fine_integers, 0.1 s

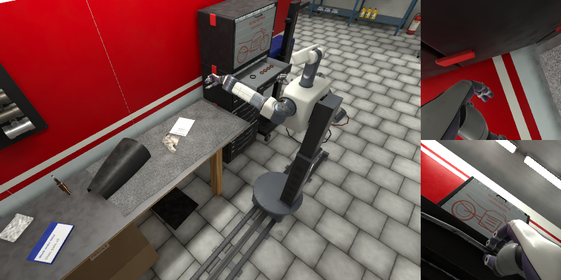R 409 -361 291, 97 12 -22, 22 3 97, 0, tips 15 40 123, 22 52 124, 5 49 123, -10 43 56, -22 42 51. L 800 86 291, 62 66 -43, -73 69 0, 75, tips 15 -2 124, 24 -92 125, 6 -91 125, -10 -40 67, -21 -39 60. Base. Camera -348 1173 1250, 51 -48 -71, -72 -70 -4
40942,-36061,29052,13005,14736,11692,0,1549,3961,12347,2184,5200,12399,501,4926,12311,-1018,4287,5608,-2188,4205,5084,79954,8602,29064,-8094,18823,5143,7452,1509,-209,12450,2388,-9181,12534,580,-9141,12534,-998,-4014,6656,-2149,-3909,5998,0,0,0

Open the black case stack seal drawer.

39899,-36014,29256,12977,14736,11730,0,1649,6163,11447,2087,4213,12004,501,4487,12053,-1055,4244,5600,-2118,4118,5134,79892,8607,29103,-8100,18812,5141,7418,1512,-194,12448,2392,-9198,12533,585,-9180,12536,-1002,-4030,6666,-2125,-3910,6011,-2,-2,1
